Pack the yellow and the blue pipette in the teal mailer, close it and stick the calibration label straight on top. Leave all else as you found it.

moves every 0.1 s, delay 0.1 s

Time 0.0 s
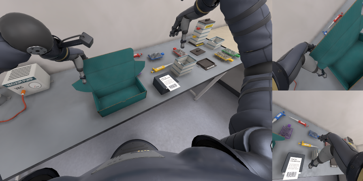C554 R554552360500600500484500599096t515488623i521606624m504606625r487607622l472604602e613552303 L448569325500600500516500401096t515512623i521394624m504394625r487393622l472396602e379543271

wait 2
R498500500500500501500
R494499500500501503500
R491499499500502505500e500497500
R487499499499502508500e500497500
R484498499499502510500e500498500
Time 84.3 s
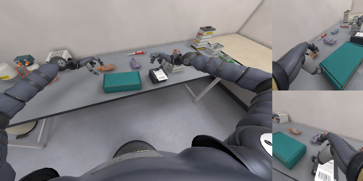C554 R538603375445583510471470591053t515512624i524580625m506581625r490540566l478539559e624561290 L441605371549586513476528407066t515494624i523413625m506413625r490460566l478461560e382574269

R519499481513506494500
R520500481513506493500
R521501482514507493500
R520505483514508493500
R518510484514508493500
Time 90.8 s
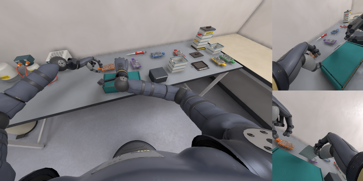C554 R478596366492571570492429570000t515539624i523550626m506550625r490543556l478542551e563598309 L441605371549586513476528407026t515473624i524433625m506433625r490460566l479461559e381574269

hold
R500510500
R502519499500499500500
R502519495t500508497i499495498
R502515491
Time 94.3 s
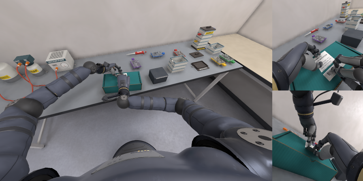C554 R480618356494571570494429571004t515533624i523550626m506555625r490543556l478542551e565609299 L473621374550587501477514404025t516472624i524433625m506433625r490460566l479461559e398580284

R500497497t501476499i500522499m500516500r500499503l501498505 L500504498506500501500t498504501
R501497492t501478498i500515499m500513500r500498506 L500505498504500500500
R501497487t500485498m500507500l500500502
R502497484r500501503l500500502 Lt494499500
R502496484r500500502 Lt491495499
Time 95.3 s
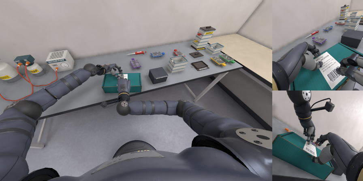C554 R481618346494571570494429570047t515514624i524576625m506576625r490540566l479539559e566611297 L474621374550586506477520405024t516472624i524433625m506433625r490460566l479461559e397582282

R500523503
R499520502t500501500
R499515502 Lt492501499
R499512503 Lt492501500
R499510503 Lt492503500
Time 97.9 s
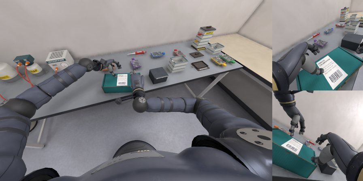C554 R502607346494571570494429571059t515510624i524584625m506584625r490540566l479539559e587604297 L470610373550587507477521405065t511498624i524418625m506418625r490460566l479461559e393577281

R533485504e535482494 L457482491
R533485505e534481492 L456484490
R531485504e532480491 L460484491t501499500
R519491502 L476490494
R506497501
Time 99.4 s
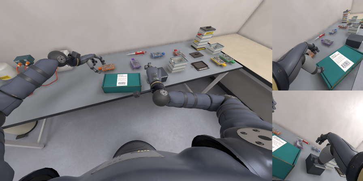C554 R522598349494571570494429571060t515509624i524584625m506584625r490540566l479539559e607593292 L446599368550587507477521405060t515491624i524416625m506416625r490460566l479461559e381571270

hold
hold
hold
hold
hold
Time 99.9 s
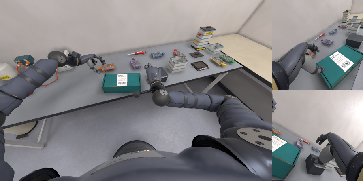C554 R522598349494571570494429571060t515509624i524584625m506584625r490540566l479539559e607593292 L446599368550587507477521405060t515491624i524416625m506416625r490460566l479461559e381571270

done
